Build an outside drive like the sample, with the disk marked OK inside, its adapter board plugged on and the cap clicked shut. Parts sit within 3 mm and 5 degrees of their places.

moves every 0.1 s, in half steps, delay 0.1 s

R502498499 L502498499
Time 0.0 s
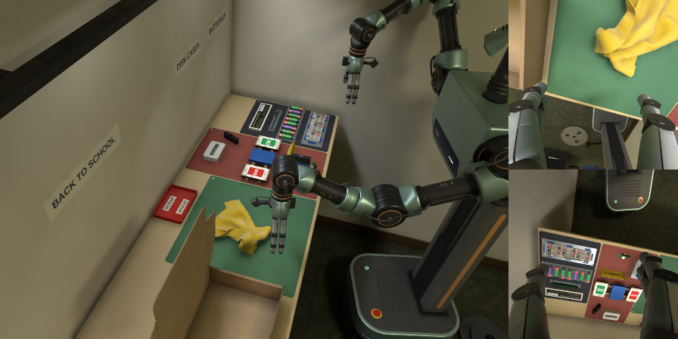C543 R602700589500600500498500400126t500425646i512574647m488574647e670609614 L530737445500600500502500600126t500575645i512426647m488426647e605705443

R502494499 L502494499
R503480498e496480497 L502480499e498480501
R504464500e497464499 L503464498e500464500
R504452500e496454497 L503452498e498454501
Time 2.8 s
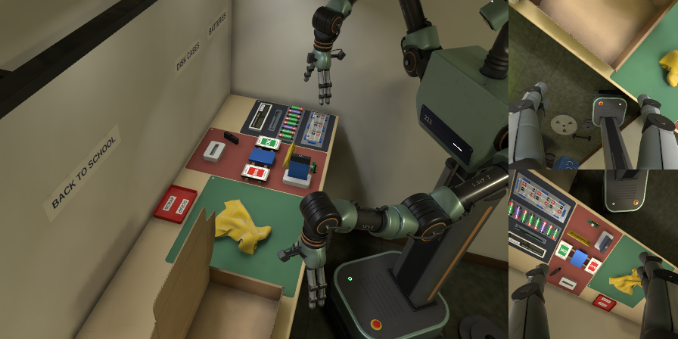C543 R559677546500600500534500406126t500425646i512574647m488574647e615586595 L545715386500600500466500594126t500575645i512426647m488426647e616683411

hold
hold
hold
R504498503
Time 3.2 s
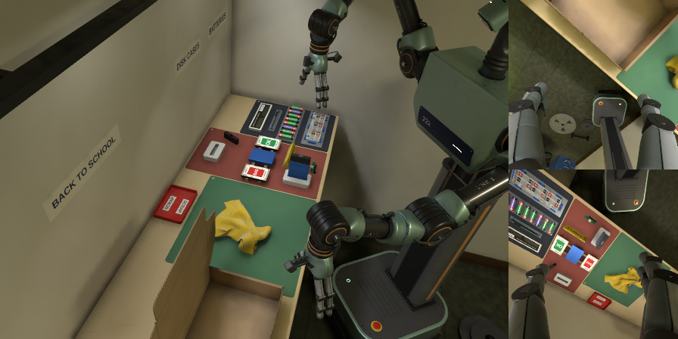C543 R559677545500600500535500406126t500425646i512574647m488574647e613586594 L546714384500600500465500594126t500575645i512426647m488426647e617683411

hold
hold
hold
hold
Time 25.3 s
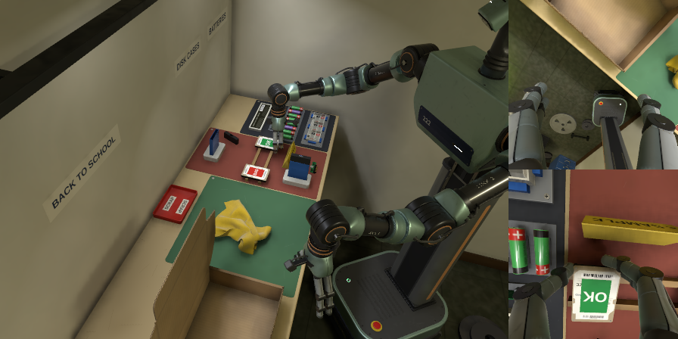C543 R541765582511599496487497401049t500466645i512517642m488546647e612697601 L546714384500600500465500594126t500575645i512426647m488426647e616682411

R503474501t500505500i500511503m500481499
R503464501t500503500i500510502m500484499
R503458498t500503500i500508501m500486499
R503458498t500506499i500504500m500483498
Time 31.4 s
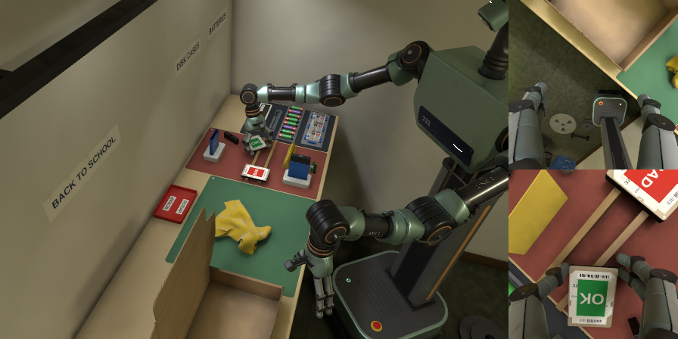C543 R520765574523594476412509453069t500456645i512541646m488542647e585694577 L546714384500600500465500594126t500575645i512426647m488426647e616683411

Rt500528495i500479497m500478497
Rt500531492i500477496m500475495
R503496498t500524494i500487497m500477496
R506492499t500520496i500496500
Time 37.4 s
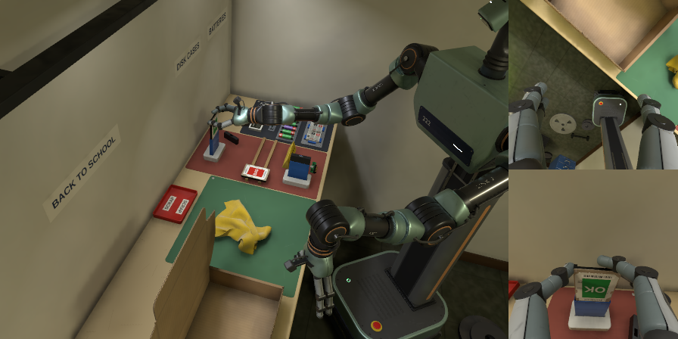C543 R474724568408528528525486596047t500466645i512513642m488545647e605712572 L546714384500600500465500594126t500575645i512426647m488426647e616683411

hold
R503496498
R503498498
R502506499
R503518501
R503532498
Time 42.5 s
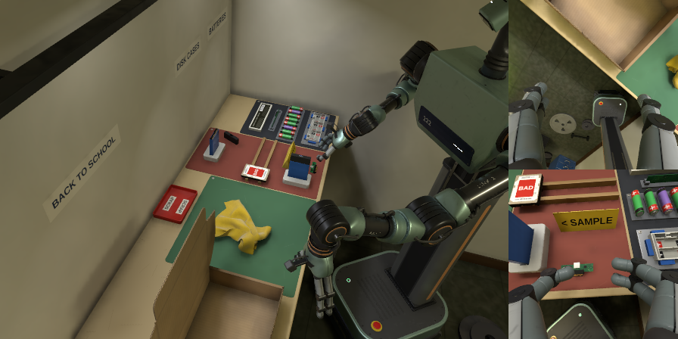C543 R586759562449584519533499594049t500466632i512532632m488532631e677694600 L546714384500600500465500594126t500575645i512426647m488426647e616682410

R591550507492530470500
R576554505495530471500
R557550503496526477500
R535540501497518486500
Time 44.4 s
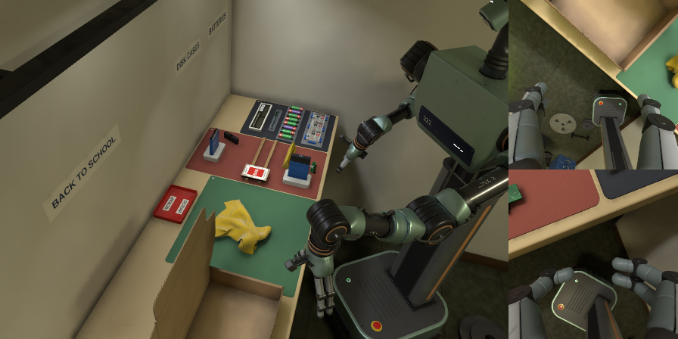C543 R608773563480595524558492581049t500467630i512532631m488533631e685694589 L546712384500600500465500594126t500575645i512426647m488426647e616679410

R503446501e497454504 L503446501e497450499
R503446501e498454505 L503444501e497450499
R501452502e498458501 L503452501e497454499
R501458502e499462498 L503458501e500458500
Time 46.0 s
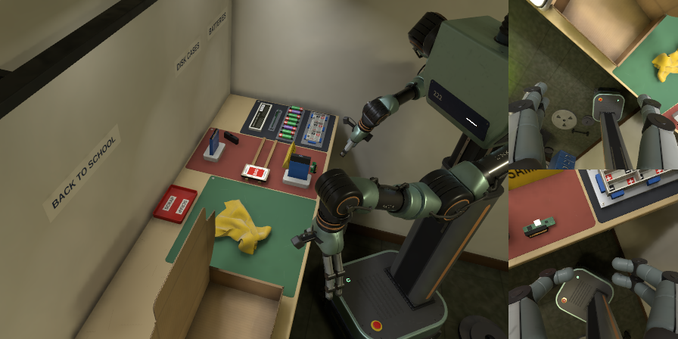C543 R605753563479595524556492583049t500467630i512532631m488533631e679675593 L549692382500600500462500592126t500575645i512426647m488426647e619660411

B505463558
L496496509 B506460563
B506463559
B505467552
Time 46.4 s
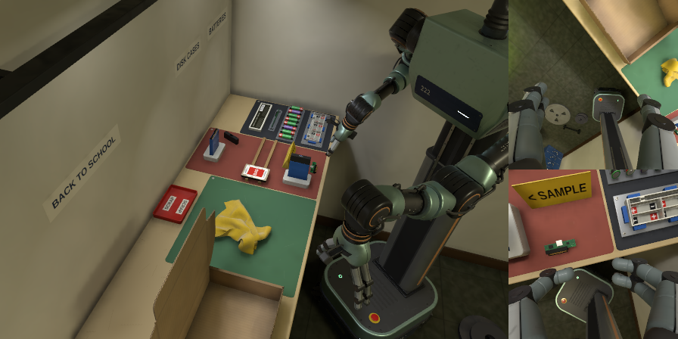C543 R586753564475595520540492591049t500467630i512532631m488533631e653675606 L562692376500600500446500584126t500575645i512426647m488426647e626659416

B503476539
R506496494 B502487523
hold
hold
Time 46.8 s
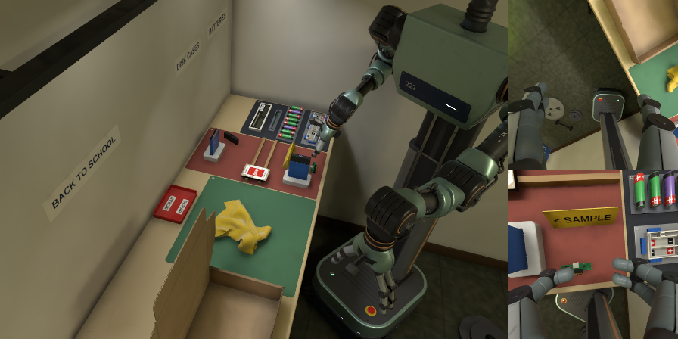C543 R575753562473595517531492595049t500467630i512532631m488533631e642676609 L570692372500600500438500578126t500575645i512426647m488426647e630660418

hold
hold
hold
hold
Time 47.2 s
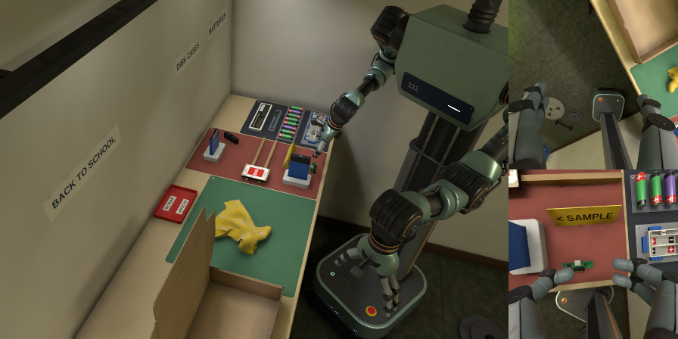C543 R576753561473595517531492595049t500467630i512532631m488533631e642675609 L571692371500600500438500579126t500575645i512426647m488426647e630660418

hold
hold
hold
R503514501
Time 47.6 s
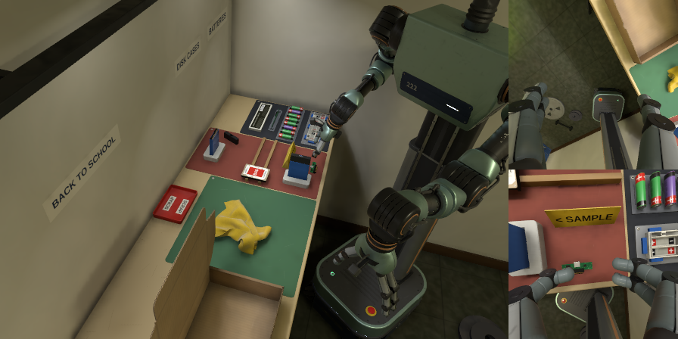C543 R576753562473595517531492595049t500467630i512532631m488533631e642675609 L571692372500600500438500579126t500575645i512426647m488426647e630660418

R504532503
R505550504
R506560503500498500500
R505552502
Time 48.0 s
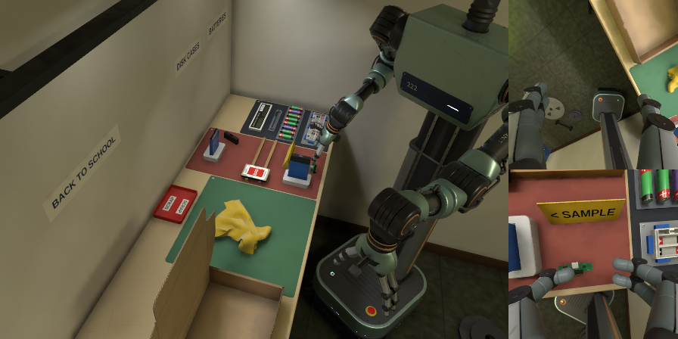C543 R576761562473595517531492595049t500467630i512532631m488533631e644678604 L571692372500600500438500579126t500575645i512426647m488426647e630660418

R504536500
R503522501
R503512501
R507504501
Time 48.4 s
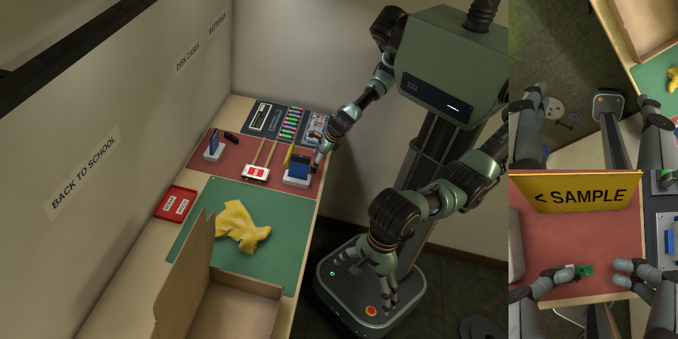C543 R577769562473595517530492595049t500467630i512532631m488533631e645680602 L571692372500600500438500579126t500575645i512426647m488426647e630660418

R512500498
R517500497
R517498497
R511494499
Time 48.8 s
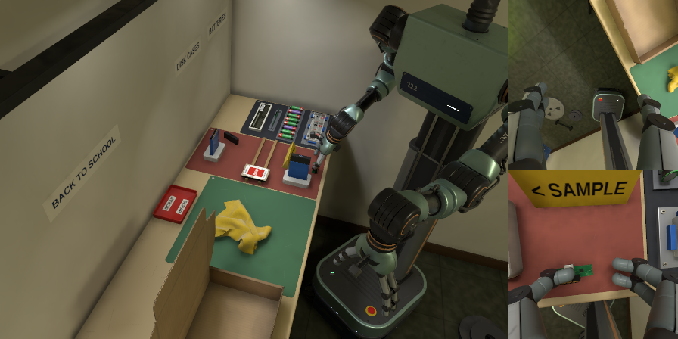C543 R579769561473595517531492595048t500467630i512532631m488533631e649680600 L571692372500600500438500579126t500575645i512426647m488426647e630660418

R503488498
R500482496498498497500
R497478490495494487500
R496482481493488474500
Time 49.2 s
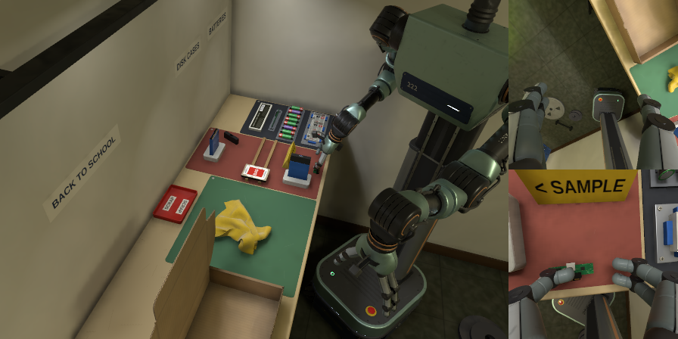C543 R580767560475596516529492595049t500467630i512532631m488533631e646679602 L571692372500600500438500579126t500575645i512426647m488426647e630660418

R492484470488484463500
R492486465487480457500
R493486467487480457500
R496486472489484465500
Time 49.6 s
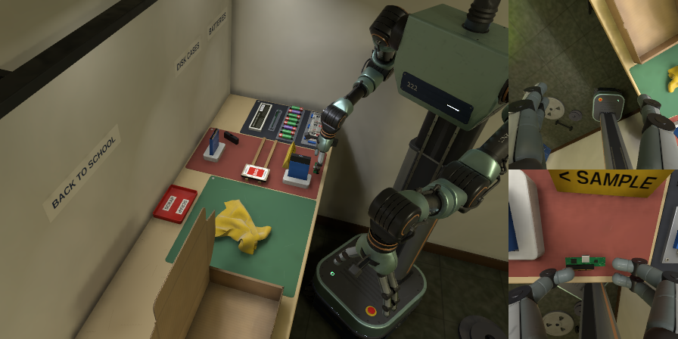C543 R579763553501600506514494599049t500467630i512532631m488533631e626683607 L571692372500600500438500579126t500575645i512426647m488426647e630660418

R497488483492490477500
R501492493496494489500
hold
hold
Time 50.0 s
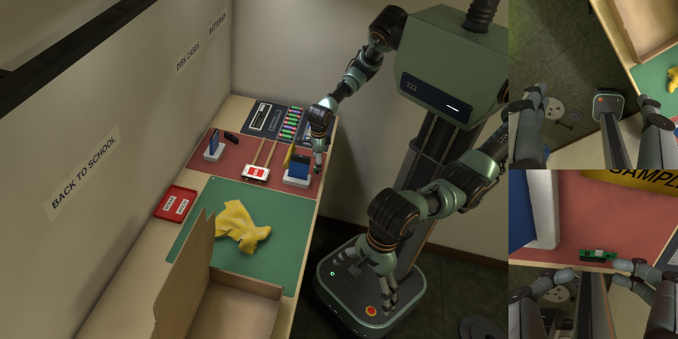C543 R578762550516599503506496600049t500467630i512532631m488533631e619684608 L570692372500600500438500579126t500575645i512426647m488426647e630660418

hold
hold
hold
R502500499
R503500498
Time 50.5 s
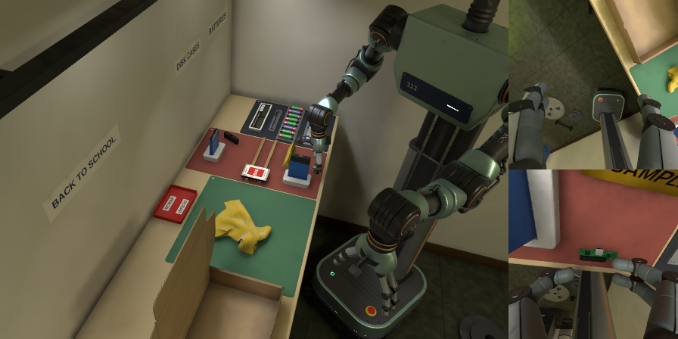C543 R578762550515599503507496600049t500467630i512532631m488533631e620684607 L571692372500600500438500579126t500575645i512426647m488426647e630660418

hold
hold
hold
R501508502
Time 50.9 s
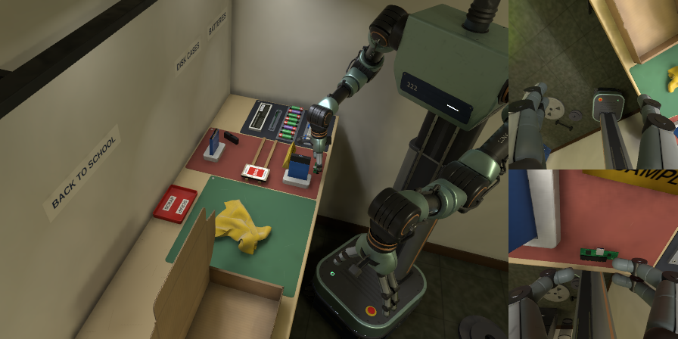C543 R578762550515599503507496600049t500467630i512532631m488533631e620684607 L571692372500600500438500579126t500575645i512426647m488426647e630660418

R499520503500498500500
R499532503500496500500
R499536503500496500500
R501530502
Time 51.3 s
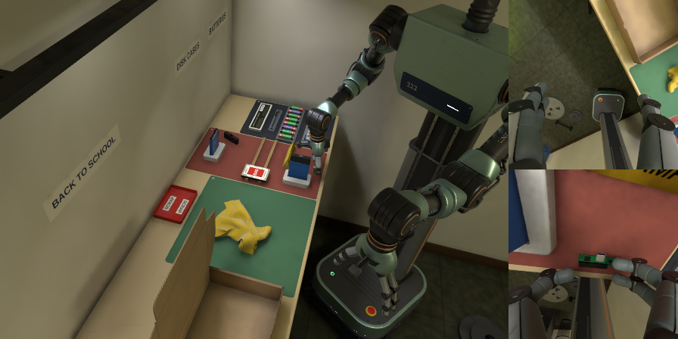C543 R578768550516599503504496600049t500467630i512532631m488533631e622687604 L571692372500600500438500579126t500575645i512426647m488426647e630660418

R503520501
R501512502
R501506502
hold
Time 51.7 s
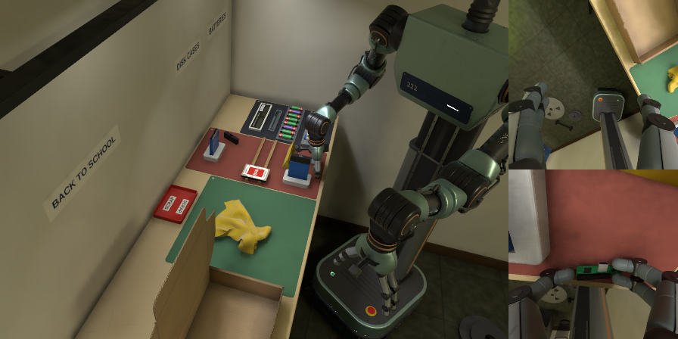C543 R578771551516599503504496600049t500467630i512532631m488533631e622688602 L571692372500600500438500579126t500575645i512426647m488426647e630660418

hold
Rt500503500i500496500m500495500
Rt500504500i500495500
hold
Ri500495500m500495500
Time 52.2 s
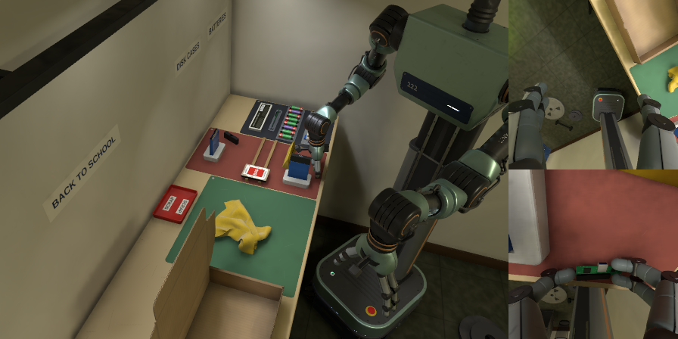C543 R578771551516599503504496600044t500469630i512529631m488532631e622688602 L571692372500600500438500579126t500575645i512426647m488426647e630660418

Ri500495500m500495500
Ri500495500
Ri500499500m500495501
R502502499
hold
Rm500495500
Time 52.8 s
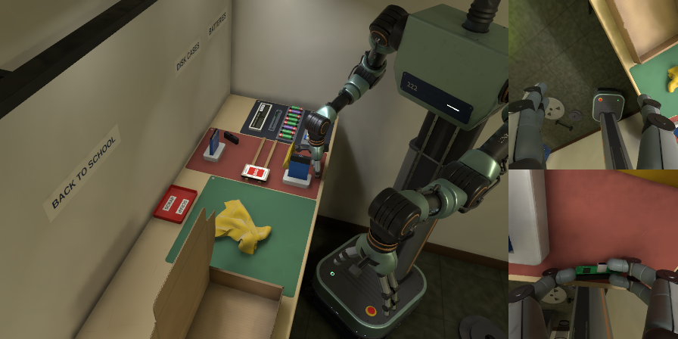C543 R578771551516599504504496600041t500470630i512526631m488529630e622688602 L571692372500600500438500579126t500575645i512426647m488426647e630660418

Rt500503499i500498499m500499500
Rt500505498i500496498m500497499
Rt500507497i500494498m500495499
Rm500494499
hold
R502498499
R502492499
R503486501
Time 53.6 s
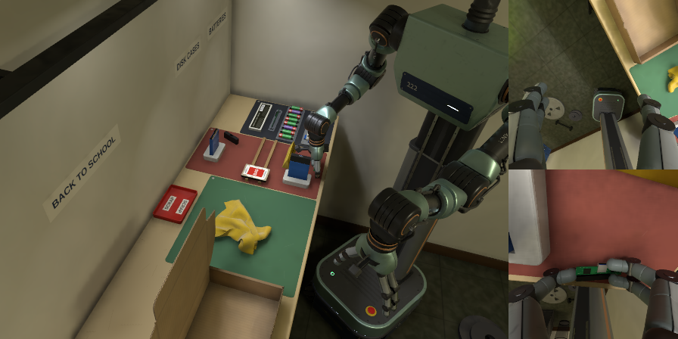C543 R578771550516599503504496600038t500471629i512525630m488527630e622688602 L571692372500600500438500579126t500575645i512426647m488426647e630660418

R503480501t500505499i500496499m500496499
R501474502t500504499m500497499
R501472502
R503482501
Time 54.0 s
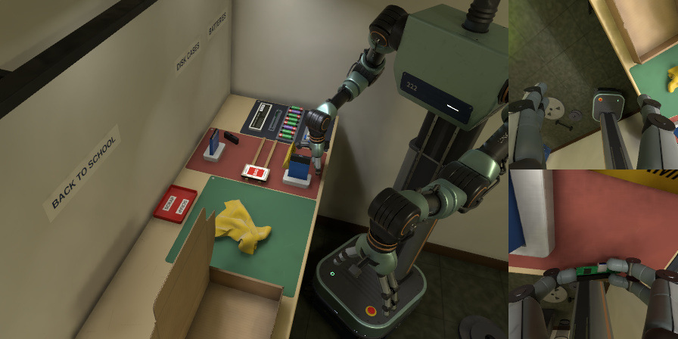C543 R578766550516599503504496600038t500471629i512525631m488527630e621686605 L571692372500600500438500579126t500575645i512426647m488426647e630660418

hold
R502498499
hold
R500498500498498501500
R493492504495492503500
R482484505492482507500
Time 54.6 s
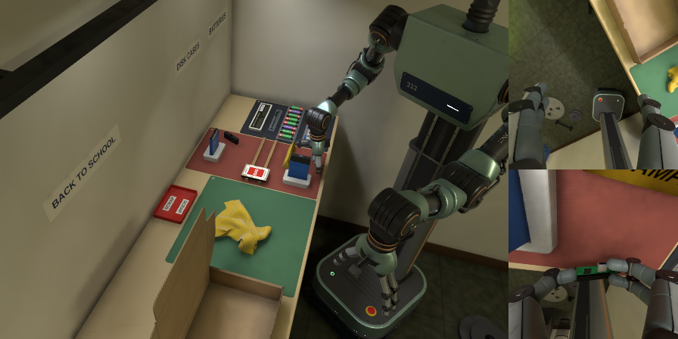C543 R578765550515599502503497600038t500471629i512525631m488527630e620685607 L571692372500600500438500579126t500575645i512426647m488426647e630660418

R467474507486464512500
R454466508482448517500
R444460506478436519500
R437460503477430520500
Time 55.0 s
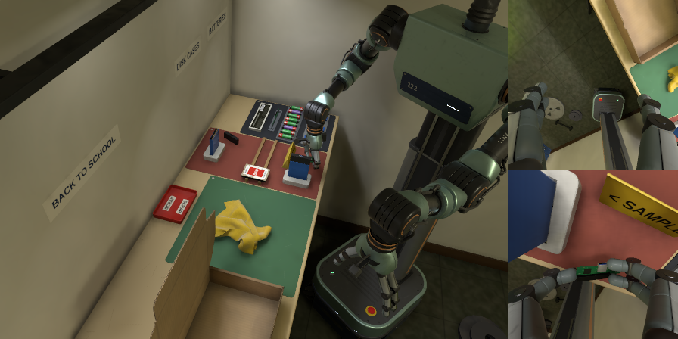C543 R569759551506600494472507596038t500471629i512525631m488527630e607673618 L571692372500600500438500579126t500575645i512426647m488426647e630660418

R431466500478430522500
R421470498477432524500t500504499m500496498
R411480497476440527500t500503500
R401484496474450531500
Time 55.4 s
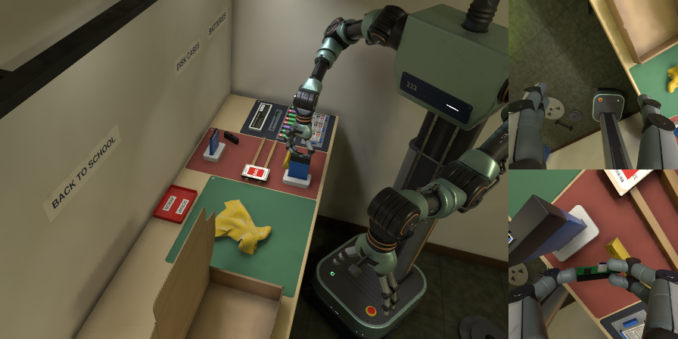C543 R552752551496597478427513567038t500471629i512525631m488527630e584653625 L570692372500600500438500579126t500575645i512426647m488426647e630660418

R396490499469470535500t500504499
R394490502464484538500
R414490507469498535500t500505498i500496498
R434490509475508533500t500506498i500495498m500496498
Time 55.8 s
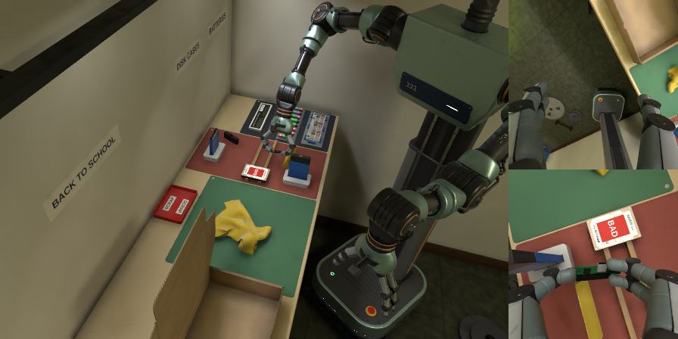C543 R529750550479586454413504548039t500471630i512525631m488527630e577647624 L570692372500600500438500579126t500575645i512426647m488426647e630660418

R451490507479512528500m500495498
R449488508479514528500t500505499i500496499m500496499
R434484517475524537500t500504499i500497499m500497499
R421480526472536548500
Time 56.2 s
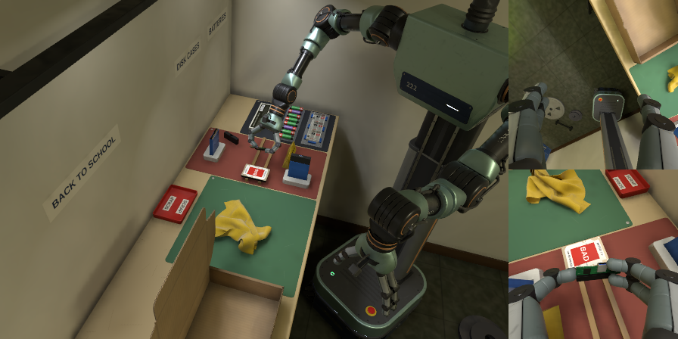C543 R515748552456571444418495557038t500471630i512525631m488527630e584654625 L571692372500600500438500579126t500575645i512426647m488426647e630660418

R436480524476536543500i500496499m500496499
R454484521483536535500t500505498i500495498m500495498
R462486519486534528500t500506498
R460484518487538530500t500505499i500496498m500496498
